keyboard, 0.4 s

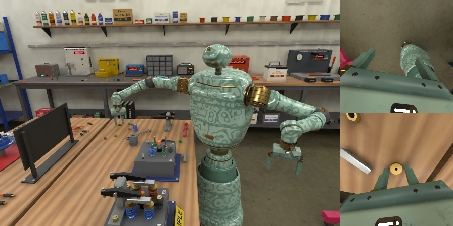R -413 640 1522, 0 100 -1, -91 -1 -42, 43. L 529 600 829, 0 100 0, -92 0 38, 110. Base. Camera 661, 0 35 94, 100 1 0

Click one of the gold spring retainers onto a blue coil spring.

R> f4
